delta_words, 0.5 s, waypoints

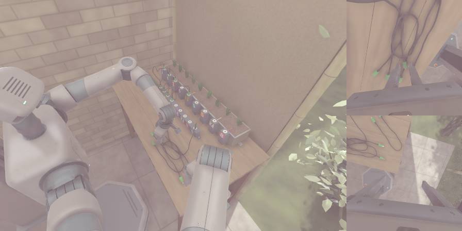R 88 625 198, 0 100 0, 59 0 -81, 128. L -84 849 604, -18 98 10, -49 0 -87, 28. Base. Camera 885, -1 73 69, 100 1 0

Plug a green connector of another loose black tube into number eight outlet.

R right 0 tipaway 0 L down 14 tipaway 0 B500500500
